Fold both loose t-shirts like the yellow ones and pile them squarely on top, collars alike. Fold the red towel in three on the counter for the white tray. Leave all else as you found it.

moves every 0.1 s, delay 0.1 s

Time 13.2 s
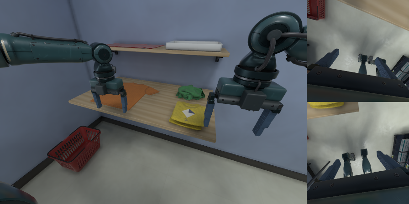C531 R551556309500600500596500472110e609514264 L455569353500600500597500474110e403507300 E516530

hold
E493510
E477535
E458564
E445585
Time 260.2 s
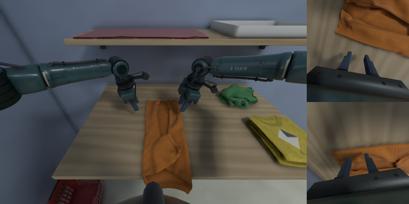C539 R531593358481597513502514401040e594522299 L479593361519597516510515402038e411533303 E500538

R479508511503501499500 L507507507503504501500
R480508511503501499500 L507507507502504501500
R482508510503501500500 L505507507502504502500
R484506508503501500500 L505507505502503502500
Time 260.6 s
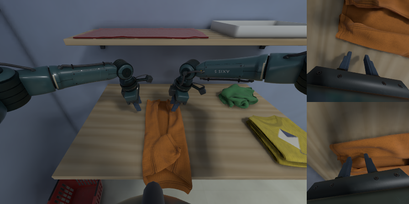C539 R522597363482597518501518402037e586523304 L481596364518597518503518402038e414534304 E500538

R488504506 L504505504502502501500
R491503504 L503503503501502500500
R496502503501500500500
hold
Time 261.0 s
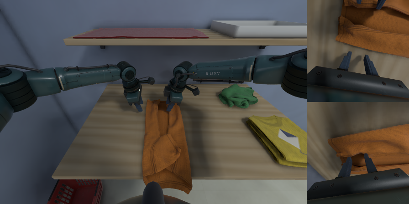C539 R518598366483596520500520402037e581525306 L483598365517596520500520402038e417536306 E500538

hold
hold
hold
B506495500
B514487500
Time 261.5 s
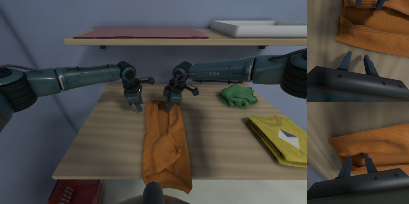C539 R517599366483596521500521402037e580525306 L483598365518596520500520402038e417536306 E500538

B522479500
B525476499
B522479499
B513487500
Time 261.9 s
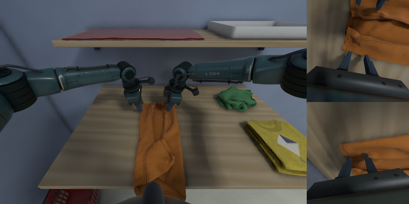C539 R517599366483596521500521402037e580525306 L483598365518596520500520402038e417536305 E500538

hold
L499499499501500500500
hold
hold
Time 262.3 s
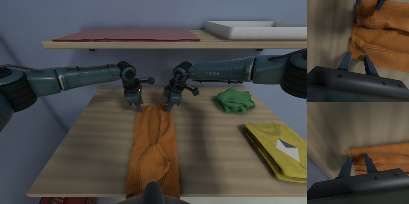C539 R518598366483596521500521402037e580525306 L483598365517596520500520402038e417536306 E500538

hold
hold
R500501500499500500500 L500501500499500500500
R500502501498500500500 L500502501498500500500
R501503501496500500500 L500503501497500500500
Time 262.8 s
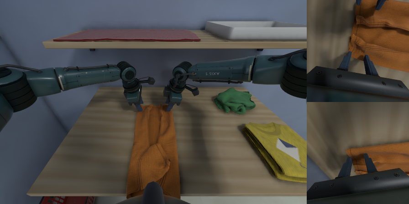C539 R518599366483596520500521402037e580525306 L483598366517596520500520402038e417536306 E500538

R501503502495500500500 L500503502495500500500
R501504502494500500500 L500504502494500500500
R501505502494500500500 L500505502494500500500
R501505502494500500500 L499505503494500500500
